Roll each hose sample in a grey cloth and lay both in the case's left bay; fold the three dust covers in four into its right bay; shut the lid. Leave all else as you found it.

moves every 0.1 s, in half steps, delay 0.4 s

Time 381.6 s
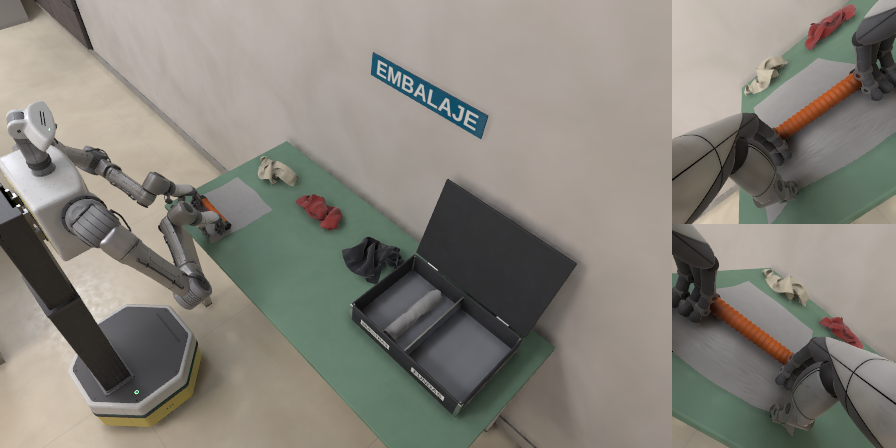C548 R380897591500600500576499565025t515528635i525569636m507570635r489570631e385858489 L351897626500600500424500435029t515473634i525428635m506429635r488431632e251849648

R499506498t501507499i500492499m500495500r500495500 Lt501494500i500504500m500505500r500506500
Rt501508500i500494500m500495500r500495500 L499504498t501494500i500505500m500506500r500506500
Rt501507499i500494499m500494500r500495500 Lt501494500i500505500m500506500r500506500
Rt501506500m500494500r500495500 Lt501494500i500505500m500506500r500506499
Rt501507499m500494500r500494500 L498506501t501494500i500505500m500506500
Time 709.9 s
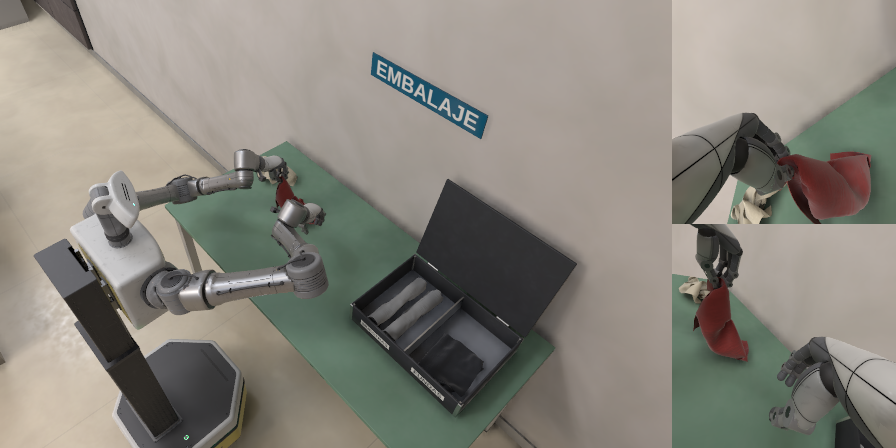C548 R485848557504600507553492584039t514523634i525579635m507578635r489579632e486775447 L454848620515598514428521434000t518453632i524440635m506442634r489446631e354851606

Lt502479490
Lt502479490
Lt502479490
Lt502479490
R497496495502500499500 L498486497t502479490
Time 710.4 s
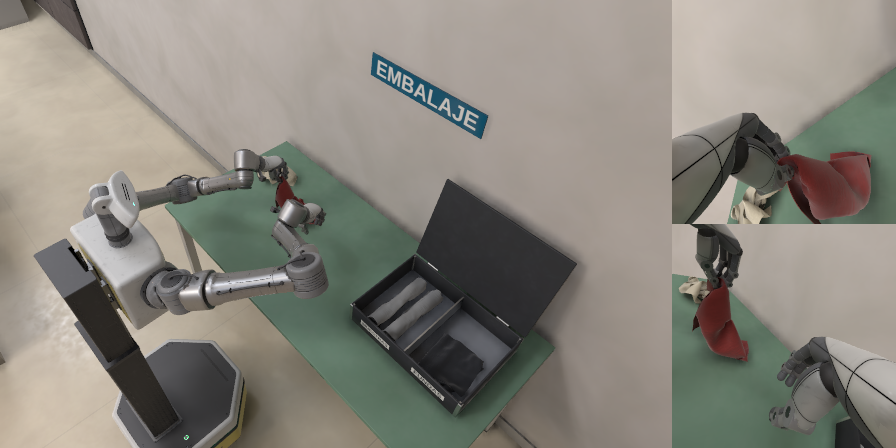C548 R485848557504600507553492584039t514523634i525579635m507578635r489579632e486775447 L454848620515598514428521434000t518453632i524440635m506442634r489446631e354851606

R496494491505498497500 L500458490t502479490
R494490487507496495500 L501432484500500497500t502479490
R494488485507496495500 L505422482t502479490e530456508
R495488486507498495500 L505422482502500499500t502479490e530452508
R494488487509498496500 L503422483t502479490
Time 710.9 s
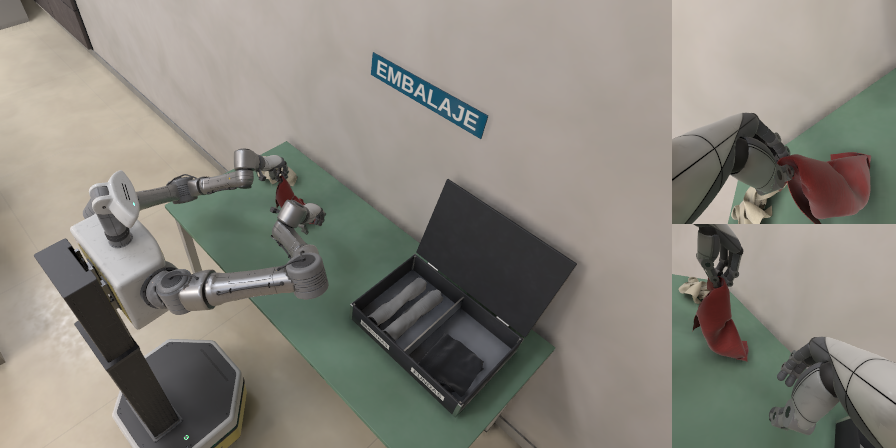C548 R485847556505599509552490585039t514523634i525579635m507578635r489579632e487775445 L454844619515598514428521434000t518453632i524440635m506442634r489446631e356849606

R494490487509496496500 L503424483502500499500t502479490
R494490487507496495500 L503424483t502479490
R495490486507496495500 L503424483502500499500t502479490
R494488487507496495500 L503424483502500496500t502479490
R494488487507496495500 L503424483t502479490
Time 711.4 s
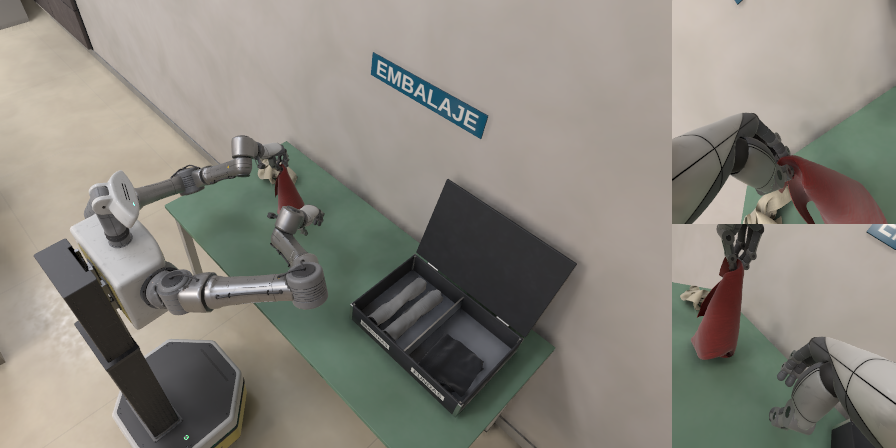C548 R484844553509598516549481585039t514523634i525579635m507578635r489579632e487777438 L456823614517597515429523434000t518453632i524440635m506442634r489446631e364837607

R494490487508498497500 L503424483502500499500t502479490
R494490487508498497500 L503424483502500499500t502479490
R494488487507496495500 L502424482t502479490e524440495
R495490489507496495500 L500436486500500497500t502479490
R495494493 L498466494t502479490
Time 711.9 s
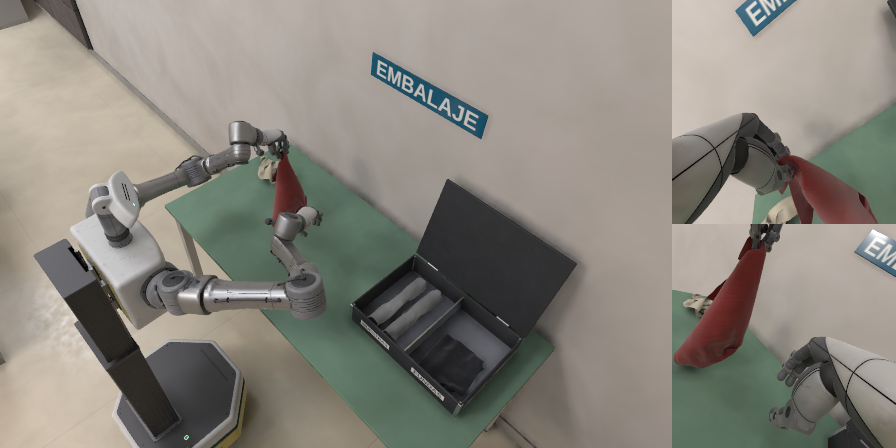C548 R484842550513596523546474585039t514523634i525579635m507578635r489579632e486779432 L458803610518597517429525434000t518453632i524440635m506442634r489446631e373823606

L497490500t502479490
Lt502479490
Lt502479490
Lt502479490
Lt502479490
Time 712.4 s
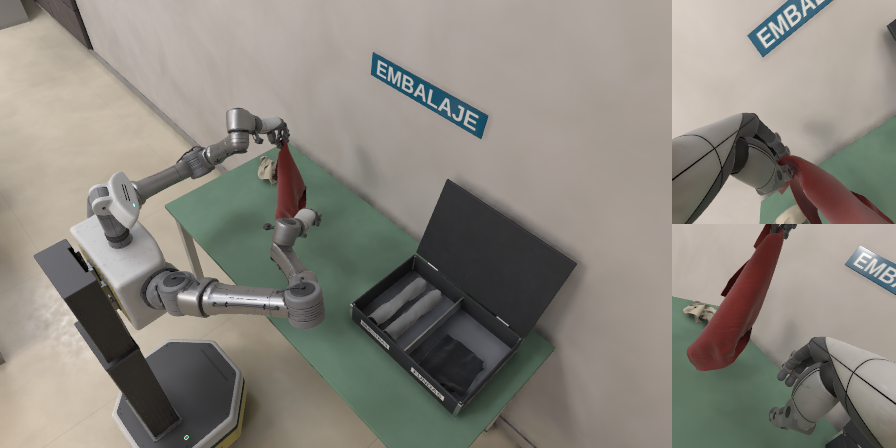C548 R483840547514595528543469585039t514523634i525579635m507578635r489579632e485780427 L459790607519597517429526434000t518453632i524440635m506442634r489446631e377813605

Lt502479490
Lt502479490
Lt502479490
Lt502479490
Lt502479490
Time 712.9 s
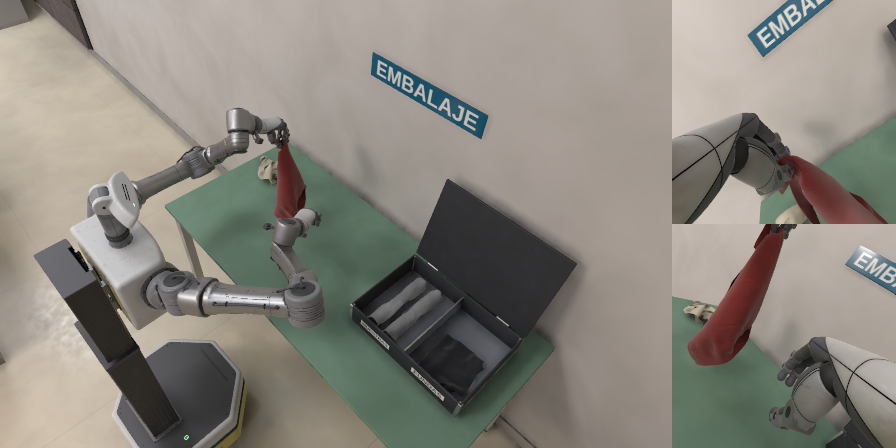C548 R483840548514595528543469585039t514523634i525579635m507578635r489579632e485780427 L459790607520597517429526434000t518453632i524440635m506442634r489446631e377814605

Lt502479490
Lt502479490
Lt502479490
Lt502479490
Lt502479490
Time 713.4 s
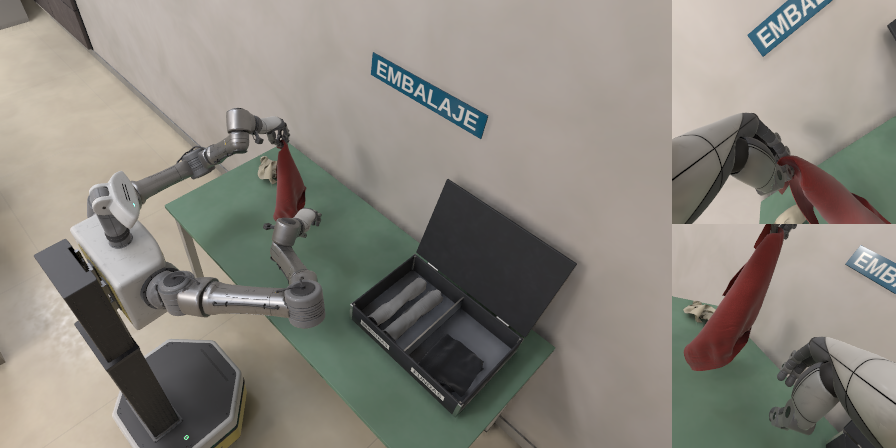C548 R483840548514595527543469585039t514523634i525579635m507578635r489579632e485780427 L459790607520597517429526434000t518453632i524440635m506442634r489446631e377814605

Lt502479490
Lt502479490
Lt502479490
Lt502479490
Lt502479490
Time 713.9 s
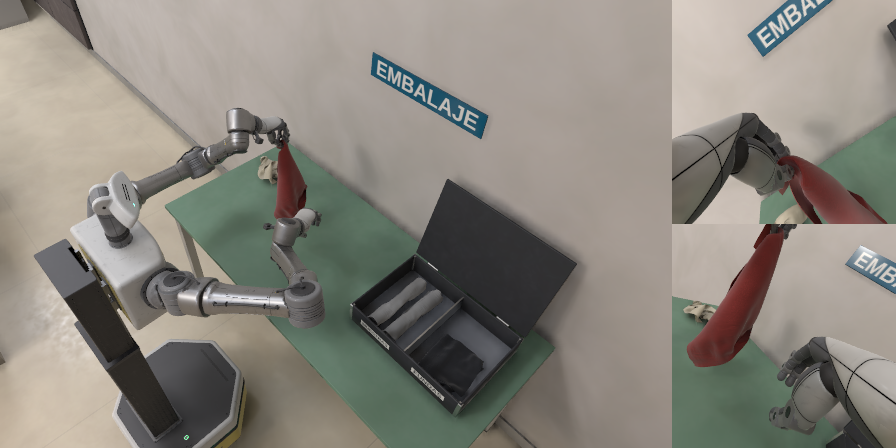C548 R483840548514595527543469585039t514523634i525579635m507578635r489579632e485780427 L459790607520597517429526434000t518453632i524440635m506442634r489446631e377814605

Lt502479490
Lt502479490
Lt502479490
Lt502479490
Lt502479490
